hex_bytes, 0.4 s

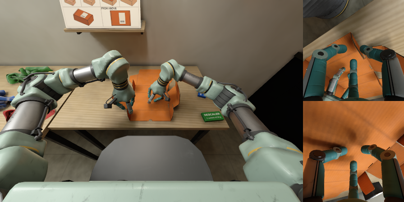R 2 495 426, -37 93 1, -93 -37 0, 36, tips 0 -24 145, 23 14 147, -23 13 146. L -120 421 308, 0 100 0, -100 0 0, 33, tips 0 24 147, 22 -12 146, -21 -12 146. Base. Head 0 50. Camera 518, 0 77 64, 100 0 0

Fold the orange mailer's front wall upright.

8068108078008008009C58008008008008008008008008007FD80D972800800800DD38007BC8007D0819800830819801800800800800800
